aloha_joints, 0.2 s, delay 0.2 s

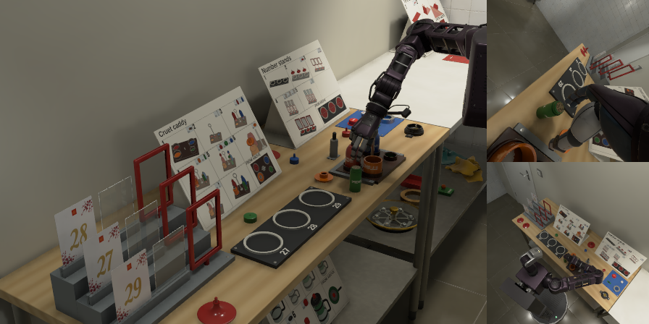R joints 84 47 -115 125 45 -35 17, 395 -46 111, 20 -5 -98, 21 98 -1, 65, tips 12 0 105, 20 78 105, 5 78 106, -8 33 55, -17 33 50. Torso joints 767. Base. Camera -6 1710 926, 37 -82 -43, -92 -40 -2
[1.460, 0.815, -2.003, 2.190, 0.787, -0.614, 0.291, 0.80, 0.012, 0.000, 0.105, 0.020, 0.078, 0.105, 0.005, 0.078, 0.106, -0.008, 0.033, 0.055, -0.017, 0.033, 0.050, 0.767, 0.000, 0.000, 0.000]

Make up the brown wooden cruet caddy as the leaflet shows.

[1.445, 0.690, -1.965, 2.107, 0.840, -0.629, 0.323, 0.81, 0.012, 0.000, 0.105, 0.020, 0.078, 0.105, 0.005, 0.079, 0.106, -0.008, 0.033, 0.054, -0.018, 0.033, 0.049, 0.767, 0.000, 0.000, 0.000]
